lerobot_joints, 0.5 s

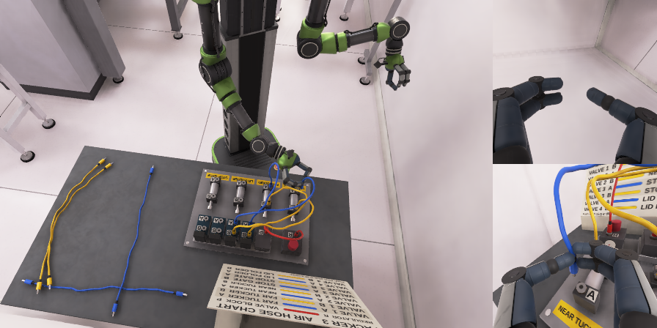R joints -16 -6 69 130 -34 -40, 581 -63 120, 99 3 -11, 2 -100 -6, 0, tips 0 -9 126, 12 5 132, -12 9 130. L joints 64 -9 120 20 -99 -74, 384 480 245, 87 -17 -47, -44 21 -88, 31, tips 0 24 129, 12 -24 130, -12 -24 130. Torso joints 780. Base. Camera 923 -466 1073, -46 22 -86, 39 92 2
{"right_j1.pos": -15.9, "right_j2.pos": -5.5, "right_j3.pos": 69.2, "right_j4.pos": 129.7, "right_j5.pos": -34.4, "right_j6.pos": -39.7, "right_grip.pos": 0, "right_thumb_x.pos": 0.0, "right_thumb_y.pos": -8.8, "right_thumb_z.pos": 125.9, "right_index_x.pos": 11.5, "right_index_y.pos": 4.8, "right_index_z.pos": 132.3, "right_middle_x.pos": -11.5, "right_middle_y.pos": 9.0, "right_middle_z.pos": 130.4, "left_j1.pos": 63.6, "left_j2.pos": -8.8, "left_j3.pos": 119.6, "left_j4.pos": 20.2, "left_j5.pos": -99.3, "left_j6.pos": -73.7, "left_grip.pos": 24, "left_thumb_x.pos": 0.0, "left_thumb_y.pos": 24.2, "left_thumb_z.pos": 129.4, "left_index_x.pos": 11.5, "left_index_y.pos": -23.5, "left_index_z.pos": 130.2, "left_middle_x.pos": -11.5, "left_middle_y.pos": -23.5, "left_middle_z.pos": 130.2, "t1.pos": 780.3, "forward.pos": 0.0, "left.pos": 0.0, "turn_left.pos": 0.0}

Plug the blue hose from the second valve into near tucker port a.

{"right_j1.pos": -15.9, "right_j2.pos": -5.6, "right_j3.pos": 69.2, "right_j4.pos": 129.5, "right_j5.pos": -34.4, "right_j6.pos": -39.6, "right_grip.pos": 0, "right_thumb_x.pos": 0.0, "right_thumb_y.pos": 1.7, "right_thumb_z.pos": 119.2, "right_index_x.pos": 11.5, "right_index_y.pos": -9.0, "right_index_z.pos": 122.7, "right_middle_x.pos": -11.5, "right_middle_y.pos": -2.1, "right_middle_z.pos": 124.0, "left_j1.pos": 63.5, "left_j2.pos": -8.7, "left_j3.pos": 119.6, "left_j4.pos": 20.2, "left_j5.pos": -99.3, "left_j6.pos": -73.7, "left_grip.pos": 25, "left_thumb_x.pos": 0.0, "left_thumb_y.pos": 24.4, "left_thumb_z.pos": 129.5, "left_index_x.pos": 11.5, "left_index_y.pos": -23.8, "left_index_z.pos": 130.3, "left_middle_x.pos": -11.5, "left_middle_y.pos": -23.8, "left_middle_z.pos": 130.3, "t1.pos": 780.3, "forward.pos": 0.1, "left.pos": -0.2, "turn_left.pos": 0.0}
